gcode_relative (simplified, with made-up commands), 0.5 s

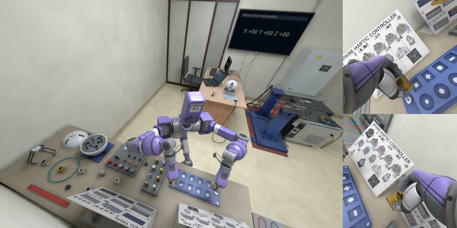R 530 -200 244, 0 0 -100, 100 -1 0, 28, tips 15 25 124, 24 68 125, 6 68 125, -10 42 56. L 574 84 141, 0 0 -100, -82 57 0, 28, tips 14 -25 124, 24 -68 125, 6 -68 125, -10 -43 56. Base. Camera 835 -315 1000, -75 19 -63, 19 98 6

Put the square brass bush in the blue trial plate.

T1 G91 G1 X0.0 Y0.0 Z0.0 A0.0 B0.0 C0.0 S13.5
T2 G91 G1 X9.9 Y-25.9 Z-61.0 A-0.1 B0.2 C-7.9 S13.4
